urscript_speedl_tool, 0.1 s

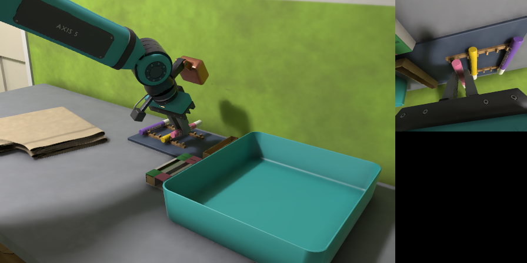R -32 365 927, 31 85 43, -80 -1 60, 15. Camera 1197, 1 37 93, 100 -2 0

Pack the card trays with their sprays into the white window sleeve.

speedl(in_tool([0.001, -0.172, -0.004, 0.00, 0.00, -0.05]), a=5)
rq_move(227)
